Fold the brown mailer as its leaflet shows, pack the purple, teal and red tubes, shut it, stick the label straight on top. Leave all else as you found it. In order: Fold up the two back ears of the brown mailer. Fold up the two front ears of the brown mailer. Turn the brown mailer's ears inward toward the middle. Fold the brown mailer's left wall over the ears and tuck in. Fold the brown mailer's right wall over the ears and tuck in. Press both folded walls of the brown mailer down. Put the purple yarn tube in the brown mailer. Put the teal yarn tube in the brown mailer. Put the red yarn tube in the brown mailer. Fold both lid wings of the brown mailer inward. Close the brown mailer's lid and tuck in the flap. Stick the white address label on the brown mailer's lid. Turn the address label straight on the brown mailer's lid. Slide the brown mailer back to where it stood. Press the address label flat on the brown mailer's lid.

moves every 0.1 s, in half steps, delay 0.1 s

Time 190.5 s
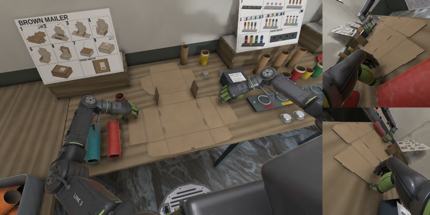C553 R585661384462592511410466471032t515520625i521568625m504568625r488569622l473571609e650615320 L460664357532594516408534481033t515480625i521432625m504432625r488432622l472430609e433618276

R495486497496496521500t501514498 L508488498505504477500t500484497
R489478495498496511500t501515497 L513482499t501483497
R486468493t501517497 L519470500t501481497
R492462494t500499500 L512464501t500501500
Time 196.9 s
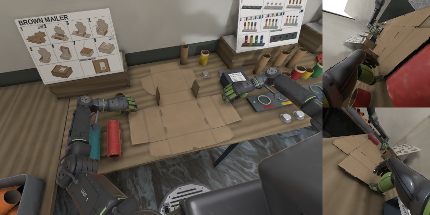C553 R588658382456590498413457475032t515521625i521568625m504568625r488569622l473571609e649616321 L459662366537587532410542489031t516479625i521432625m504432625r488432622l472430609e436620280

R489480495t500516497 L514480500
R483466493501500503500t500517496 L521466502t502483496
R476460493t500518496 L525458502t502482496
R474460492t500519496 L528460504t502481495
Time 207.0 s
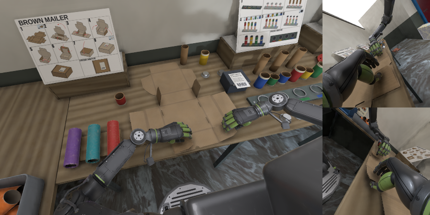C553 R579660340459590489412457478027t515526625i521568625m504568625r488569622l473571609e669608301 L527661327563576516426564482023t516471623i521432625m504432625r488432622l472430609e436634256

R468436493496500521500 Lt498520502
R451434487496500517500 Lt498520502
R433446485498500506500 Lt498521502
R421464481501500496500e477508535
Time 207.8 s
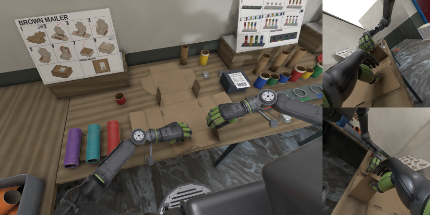C553 R551647333445582486420443480027t515526624i521568625m504568625r488569622l473571609e660616310 L527661326563576516426565482024t515472624i521432625m504432625r488432622l472430609e436634256

R463564490495500518500 Lt498523501
R483566493497500512500t500501500 Lt497524501
R493542496e489522491
R497514498t501499500 Lt497525501
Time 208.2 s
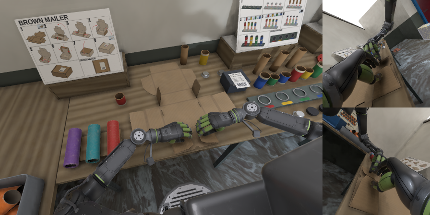C553 R545659332438576484426435482025t514528624i521568625m504568625r488569622l473571609e655627307 L527661327563576516426565482025t515472624i521432625m504432625r488432622l472430609e436634256

Rt501498500
Rt500496501
R500494500501500498500t500490501i500505500m500506500r500505500l500505500 L496506499t498525501
R508458503504500491500t500477500i500515500m500515500r500513500l500515500 L496476499497500508500
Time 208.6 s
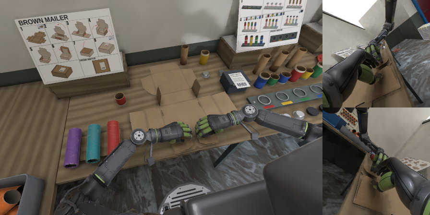C553 R545659332438577484426436482027t515527624i521569625m504569625r488570622l473572609e655626307 L527660326563576516426565482026t515474624i521432625m504432625r488432622l472430609e436634256

R516420508505500482500t500476500r500513500 L492444497495500518500t498524500
R516406513507500476500t500482499r500509500 L483440493495500526500t499513499
R513416516507500471500t500498500r500504500 L472456491493500532500t501491500
R506434523508500467500t500505500e491438547 L466476490490500534500t502481500
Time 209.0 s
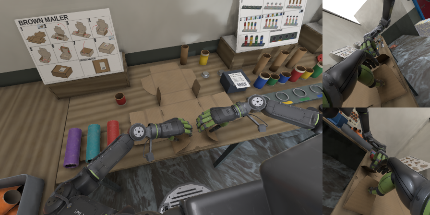C553 R549642334452587488416451479063t515504624i521583625m504583625r487583622l473585609e658612314 L523651326548587512415549480047t513495625i521432625m504432625r488432622l472430609e429622262

R499452531508500467500e476448551 L466488490490500534500t502480500
R486472536508500467500 L469496489492500533500
R473492544509500465500 L472502491494500534500t500494499e491462521
R457518553508500469500t500501500 L476508489498498535500
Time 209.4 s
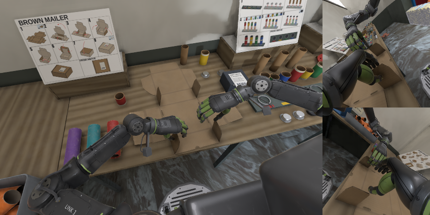C553 R547636343476597493406476476058t515510624i521583625m504583625r487583622l473586609e649604326 L515651324524597506406525477028t515475625i521432625m504432625r488432622l472430609e426613266

R444538559508500474500 L478510486504498534500
R440550558508500474500 L483512482510498533500
R441552557508500477500 L487510484512498532500
R449556548508500481500 L493504488508500520500
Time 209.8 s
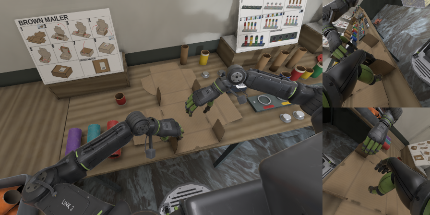C553 R535646356496600498403496476057t515510624i521583625m504583625r487583622l473586609e629604337 L510653321499599512403502476027t515474624i521432625m504432625r488432622l472430609e426610268

R462560535507500486500 L499500494
R481562518
R494558506501500498500e485520497
R501554498
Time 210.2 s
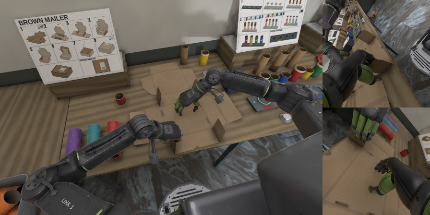C553 R530658362503600500403503476057t515510624i521583625m504583625r487583622l473586609e620608339 L510654321497599514403500476027t515474624i521432625m504432625r488432622l472430609e426610268

R502550497
R502530497502500501500
R506522499
Ri500503501m500502501
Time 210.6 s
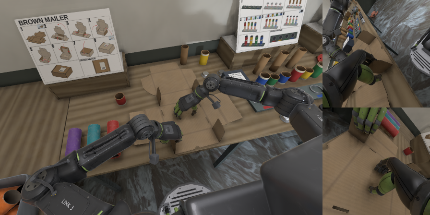C553 R530663361501600500403501476056t515510624i521581625m504581625r487583622l473586609e619611338 L510653320497599514403500477027t515474624i521432625m504432625r488432622l472430609e426610268

hold
Ri499504501m500503501
Rm500504501
Ri499505500
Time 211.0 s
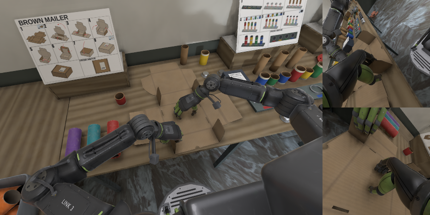C553 R530663362500600500403500476056t515511624i521581625m504582625r487583622l473586609e619611338 L510654320497599514403500477027t515474624i521432625m504432625r488432622l472430609e426610268

Rm499504501
Ri499506500m499504501
Ri499506501m499504501
Ri499506501m499505501
L499500502
Lt500496500i500505500m500505500r500505500l500505500
Ri499507500m500504501
Lt500496500i500506500m500505500r500505500l500505500
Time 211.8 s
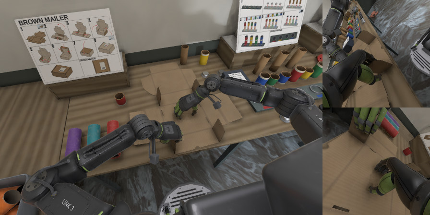C553 R530663362500600500403500476057t515511624i521582625m504583625r487583622l473586609e620611338 L510654320497599514403500477021t515471624i521436626m504436625r488435622l472433609e426610268

Rm500504502 Lt500496500i500506500m500505500r500505500l500505500
Li500506500m500505500r500505500l500505500
Ri499507501 Lt500496500i500506500m500505500r500505500l500505500
Ri499508501m500504502 Lt500496500i500506500m500505500r500505500l500505500
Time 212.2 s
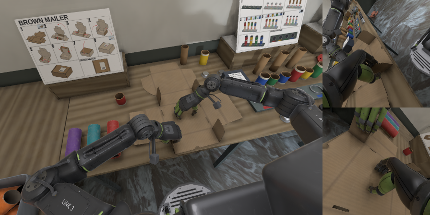C553 R530663362500600500403500476057t515511624i521582625m504583625r487583622l473586609e620611338 L510654320497599514403500477009t515467624i521443626m504442625r488442622l472440609e426610268

Lt500496500i500506500m500505500r500505500l500505500
Lt500496500i500506499m500505500r500505500l500505500
Ri498508500 Lt500496500m500505500r500505500l500505500
L500492514497498498500t500498499m500501499r500507500l500507500
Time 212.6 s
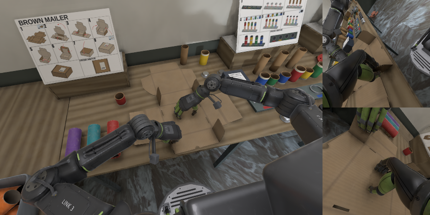C553 R530663362500600500403500476057t515511624i521582626m504583626r487583622l473586609e620611338 L510654320497599514403500477001t515464625i521448626m504448626r487447622l472446609e426610268

Rm501503501 L503482535489496498500t501491497i499506498m500501499
L499480552485496497500t501485494i499509497m500502498
Ri499508499 L491486561484498494500t500483493i499509496m500503498r501504498l501501500
L484494564484500494500t500483494r501506497
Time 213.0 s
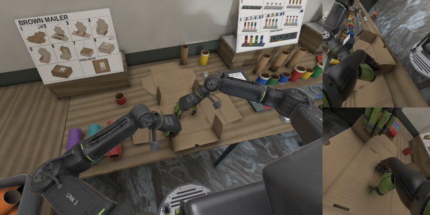C553 R530663362500600500403500476059t515511624i520585626m504584625r487583622l473586609e620611338 L510651329499600503403500475000t517463624i521450625m504449624r487449623l472450610e429609276

L481504564486500496500t498483494i499508497r501507497l502502499
Ri500504500 L482516563486498496500
L484528557486498496500r502507497l500501500
Ri501503500m500502502 L488538547488500497500t497484494
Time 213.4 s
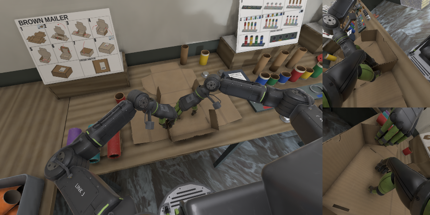C553 R530663362500600501403500476059t515511624i520585625m504584625r487583622l473586609e620611338 L507654341503600491403500475000t517463624i520450625m504449624r486450623l473452609e435611283

L491546535491500499500
Ri501502500 L494540520496498499500
hold
Ri501502501m499502502 L500510500
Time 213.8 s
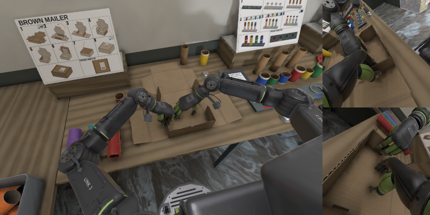C553 R529663362500600501403500476058t515511624i521585625m505583625r487583622l473586609e620611338 L505660346504599486403500474000t516463624i520450625m504449624r487450623l472452609e438614287

Ri501501501
hold
Lt498484494i500507497m500502500r502508496
Ri501501500 Lt499492498i500504499m500501500r501504498
Lt501500500i499500500m500500499r499500500
Ri501500500 L498504499t500502500i500498500m500498500r500498500l500498500
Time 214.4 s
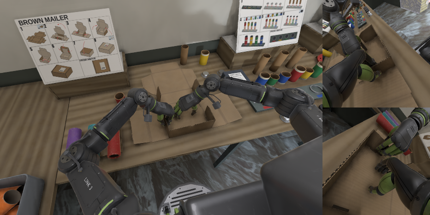C553 R529663362500600500403500476058t515511624i520584625m505583625r487583622l473586609e620611338 L505660346504599487403500474000t516464624i520450626m504449624r487449623l472452609e438614287

Rm498503501 Lt500504500i500495500m500495500r500495500l499496500
Lt500509499i500485500m500488500r500486499l499487500
Ri502499500 L501502498t499518499i500475499m500486500r500479499l499479501
Rm498503502 Lt499512500i500480499m500485501r501482500
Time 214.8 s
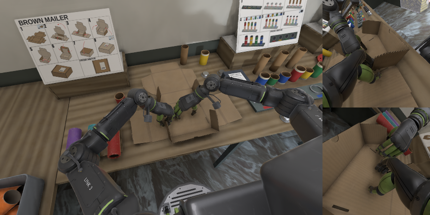C553 R529663362500600500403500476058t515511624i521584625m504583625r487583622l473586609e620611338 L505661346504599487403500474028t515478624i520433625m504435624r487432623l471435610e438614286

Lt500505500i501490499r501491499l500490500
Ll501494499
Ri501498501 Lt500498500
hold
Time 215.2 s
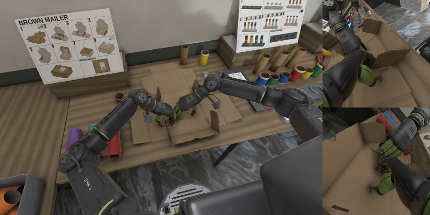C553 R529663362500600500403500476058t515511624i521584625m504582625r487583622l473586609e619611338 L505661346504599487403500474036t515479624i521428625m504428625r488427622l472427609e438614286

Rm499504502
L500496500
hold
Ri501498500 L498492513508500503500
Rm499505502 L493484539520500506500e501484510
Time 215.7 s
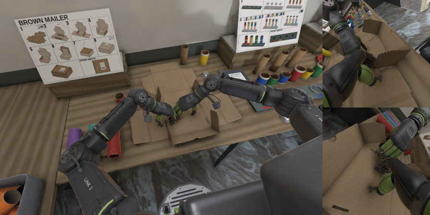C553 R529663362500600500403500476057t515511624i521584626m504582625r487583622l473586609e619611338 L505661346503599487403500474035t515478624i521428625m504428625r488427622l472426609e438614287

L490476558531500508500
Ri501497500 L487476566533500508500
L487478566532500509500
Ri500497500 L486476568532500509500
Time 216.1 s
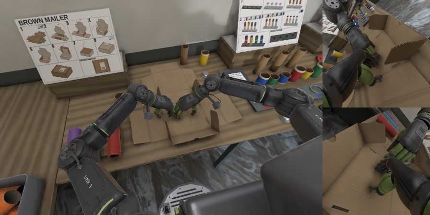C553 R529663362500600500403500476057t515511624i522584626m504582625r487583622l473586609e619611338 L502656362497599512403500474035t515478624i521428625m504428625r488427622l472426609e439611290

L487482566527498506500
Rm499506501 L486490565519494503500
L485496562512490501500
L485498559506488499500
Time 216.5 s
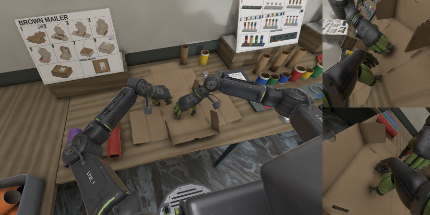C553 R529663362500600500403500476057t515511624i521584625m504582625r487583622l473586609e619611338 L499653375493596526404501471035t515478624i521428625m504428625r488427622l472426609e443610294

Ri500496500m499506502 L484500557504490498500
Rm499506502 L484502557506490499500
L488502543506492499500
L494498520503496499500
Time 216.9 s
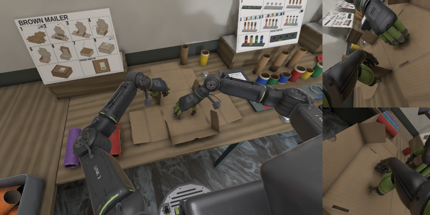C553 R529663362500600500403500476058t515511624i521584625m504582625r487583622l473586609e619611338 L496654388493596528407503464035t515478624i521428625m504428625r488427622l472426609e449610299

Rm499507502
Ri500495500 L501498498
Rm500507502
hold
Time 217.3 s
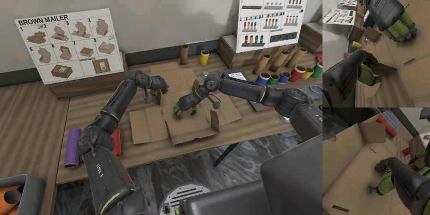C553 R529663362500600500403500476058t515511624i521584625m504582625r487583622l473586609e620611338 L496654389492596529407504463035t515478624i521428625m504428625r488427622l472426609e449610299

Lt500496500i500503500m500505500r500505500l501505500
hold
Ri500494500m500508502 Lt500496500i500504500m500505500r500505500l500505500
Lt500497500i500503500m500505500r500505500l500505500
Ri499494500 Lt500497500i500503500m500505500r500505500l500505500
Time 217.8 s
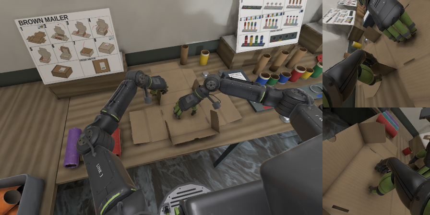C553 R529663362500600500403500476058t515511624i521584625m504582625r487583622l473586609e620611338 L496654389492596529407504463026t515474624i521431625m504434625r488433622l472431609e449610299

Lt500497500i500503500m500505500r500505500l500505500
Lt500497500i500503500m500505500r500505500l500505500
Lt500497500i500503500m500505500r500505500l500505500
Ri499493500 Lt500496500i500503500m500505500r500505500l500506500
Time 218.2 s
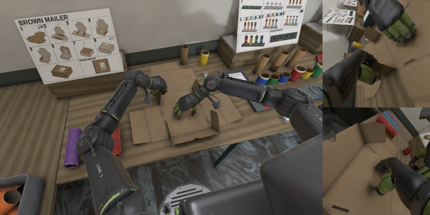C553 R529663362500600500403500476058t515511624i521584625m504582625r487583622l473586609e620611338 L496654389492596529407504463017t515470624i521436625m504441625r488440622l472439609e449610299

Lt500502500i500503500m500505500r500505500l500506500
Rm500509502 Li500499500m500505500r500505500l500506500
Lm500505500r500505500
Lt500496500i500501500m500500499r500501500l501499500
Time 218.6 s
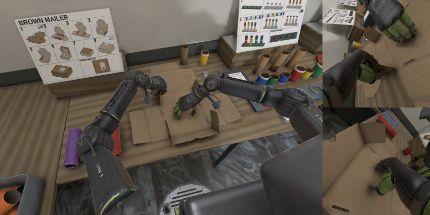C553 R529663362500600500403500476058t515511624i521584625m504582625r487583622l473586609e620611338 L496654389492596529407504463015t515472624i521436625m504447625r488446622l472446609e449610299

Ri499492500 Lt500490498i500504499m500500499
Lt500494500i500504500m500502500r500502500l500501500
Lt500496501i500503501
Lt500502501i500502501r500501499
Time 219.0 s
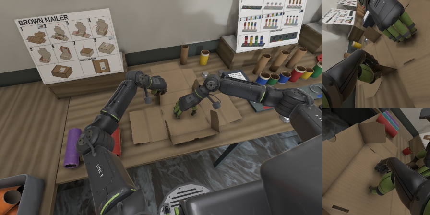C553 R529663362500600500403500476058t515511624i521584625m504582625r487583622l473586609e620611338 L496654389492596529407504463007t515466624i521440625m504448625r487446622l472445609e449610299

Rm500510502 Li500504500r500500499
Ri499491500 Li500506500
hold
Li500506500
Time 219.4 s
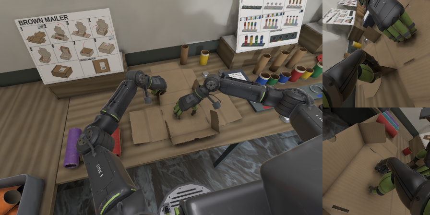C553 R529663362500600500403500476058t515511624i521584625m504583625r487583622l473586609e620611338 L496654389492596529407504463006t515468625i521445626m504449625r487447621l472447609e449610299

Lt500492499i500502499m500501500l500504500
Lt501486496i499504497m501503498r500501500
Ri499491500m501510502 Lt502481493i499506496m501505497r500502499
L499498497500502500500t502484494m501506497r501503499
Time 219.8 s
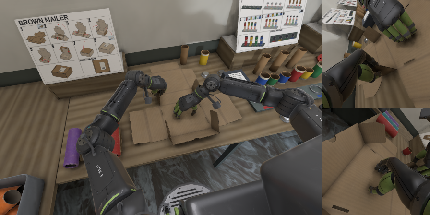C553 R529663362500600500403500476058t515511624i521584626m504583625r487583622l473586609e619611338 L496654389492596529407504463000t515465624i520450624m504449625r487446622l472450610e449610299

L497490483496514502500t502484495m500507497r501504498e493488500
L498482467494524506500t502485495
Ri499491499m500510502 L503482456493518503500m500507497
L509486451493508500500t502485495i500506498r500501500
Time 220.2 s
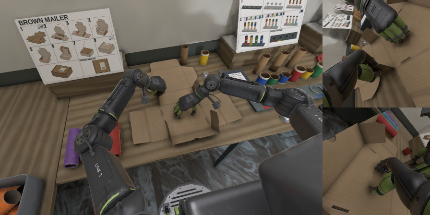C553 R529663362500600500403500476057t515511624i521583626m504583625r487583622l473586609e620611338 L495652385493596527403500474000t515463624i520450624m504450625r488449620l472451609e446608298

L511492450491502499500
Ri500497500 L513500448491500499500
Ri500501500 L513508451492500497500
Ri500503500m498506502 L514518454492500497500t505484495i499507497m501507497
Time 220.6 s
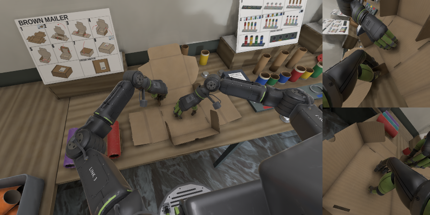C553 R529663362500600501403500476055t515511624i520575625m505586625r487583622l473586609e620611338 L497651374494597523403500476000t513463624i521450624m504450625r488449621l472451609e442609293

Ri501504500m498505502 L513526456492498497500
Ri501505501 L512534460492496497500i500508497l501501499
Ri501506501m498504503 L511540469492492497500
Ri501506501m498503503 L509544475494492498500e494512487
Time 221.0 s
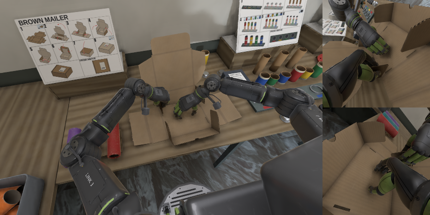C553 R530663362500600501403500476056t515511624i521577625m505587625r487583622l473586609e620611338 L500656366496598519404501473000t514463624i521450624m504450625r488449621l473451609e439612289

Ri501507500 L507544483497492498500t505484495l499500500
Ri500506500m498502502 L502540489498494499500
Rm498502502 L499528494
Ri499500500m498501502 L498520496497498501500
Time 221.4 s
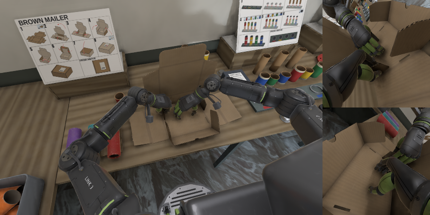C553 R529663361500600501403500476059t515511624i521584625m504585625r487583622l473586609e620611338 L502661363496598518405502470000t516463624i522450624m504451625r488449621l472451609e439614287

Ri500499500
L497518498497498501500
Ri500499500m499501502
R507516500i500499500m499501502
R514482497498500499500i500498500m499500502
R520444492497498505500i500499500
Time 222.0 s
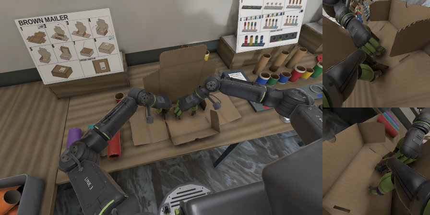C553 R531662361500600500403500476059t515511624i521583625m503586627r487583622l473585609e621611338 L502661363496598518405502470000t516463624i522450624m504451625r488449621l472451609e439614287

R517412489496498509500m500498499 Li498508496l501500500
R518404488495498511500m501498498e533464500 L498516496
R522406486496498514500
R532414485494498516500
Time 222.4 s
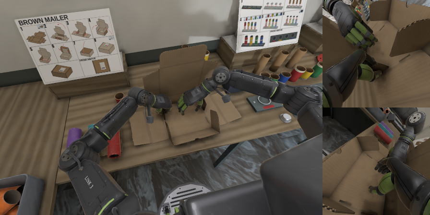C553 R534645359492600498404492474057t515511624i521583625m503583626r487583622l473586609e629604337 L502661363496598518405502469000t516463624i520450624m504451625r488449621l473450609e439613287

R553436482489498517500
R575458480485500519500
R589478478484502521500
R593488475484502521500
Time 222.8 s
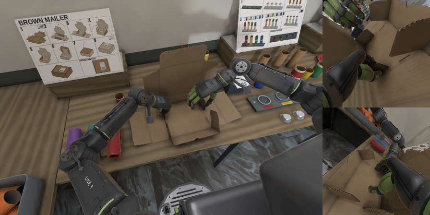C553 R549632354476596489407474476057t515511624i521583625m504583625r487583622l473586609e645604329 L502661363496598518405502469000t516463624i520450624m504451625r488449621l473450609e439614287

R593492475484500521500e580502438
R585492477484500521500
R552494487489500512500
hold
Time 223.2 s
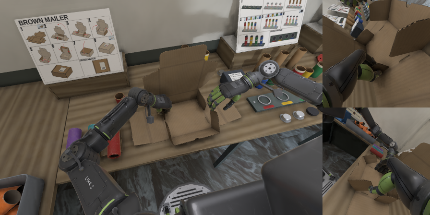C553 R566630349463591480411459479057t515511624i521583625m504583625r487583622l473586609e659605317 L502661363496598518405501469000t516463624i520450624m504451625r488449621l473451609e439614287

hold
hold
R498500499
hold
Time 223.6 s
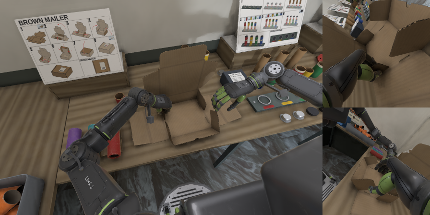C553 R565631349463591480411459479057t515511624i521583625m504583625r487583622l473586609e658605317 L502661363496598518405501469000t516463624i520450624m504451625r488449621l473451609e439614287

hold
R498500499 Lt502484494
hold
R498500499
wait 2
Rt505502501i500504500m500501500
Rt529516499i501519498m500512502r500505500
Rt550540487i503537489m500534499r499514500l497508498
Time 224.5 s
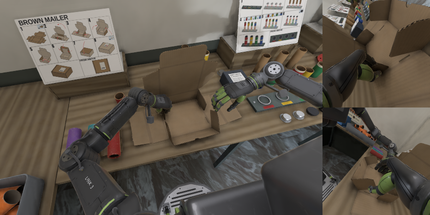C553 R565631349463591480411459479059t524514625i521589625m504586626r487584622l473586609e658605317 L502661363496598518405501469000t515463624i520450624m504451625r488449621l473451609e439614287

Rt549561469i505546480m500553488r497538493l492521491
Rt520570456i504535480m501548482r496551480l490529484
Rt490557462m501535478r496542477l491526481
Rt484532477i501509492m501515489
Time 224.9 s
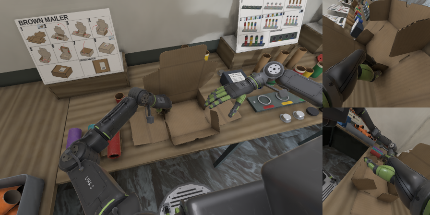C553 R565631349463591480411459479031t565597578i526637603m504649607r483640602l461618591e658605317 L502661363496598518405501469000t515463624i520450624m504451625r488449621l473451609e439614287

Rt487513491i501507493m500508492r499508492
Rt494504499l499504496
R499520497t496502500
R500560493498500499500
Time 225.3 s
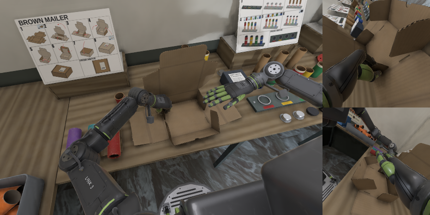C553 R565634349463591480411459479029t556604574i527643597m504653602r482644598l460623585e658605317 L502661363496598518405502469000t515463624i520450624m504451625r488449621l473451609e439614287

R498588492496500499500i500501499l500501498
R496594495
R492580509498500499500e479530506
R485558531498500499500l500501499e468522520
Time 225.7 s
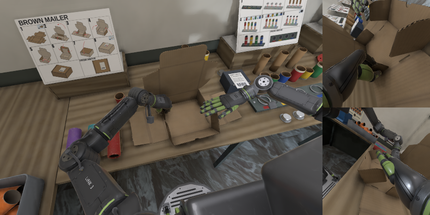C553 R564653350464590477411459480029t555604574i527644597m504653602r482644598l460622587e656613316 L502661363496598518405501469000t515463624i520450624m504451625r488449621l473451609e439614287

R480544544497500498500
R478540548497500498500l500502498
R479540546495500497500l500502498
R483546539493500496500t500499502
